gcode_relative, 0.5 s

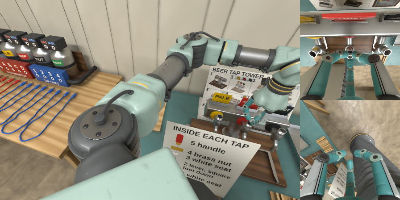R 395 -260 370, 0 0 -100, -99 14 0, 24, tips 0 -20 147, 17 10 147, -17 10 146. L 549 230 231, 0 0 -100, 98 -22 0, 11, tips 0 13 146, 12 -6 146, -12 -6 146. Base. Head 67 44. Camera 59 75 663, 28 66 -70, 92 -40 0

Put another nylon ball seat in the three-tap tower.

T1 G91 G1 X0.0 Y0.0 Z0.0 A0.0 B0.0 C0.0 S23.3
T2 G91 G1 X-0.1 Y0.0 Z-3.5 A0.0 B0.0 C0.0 S0.0
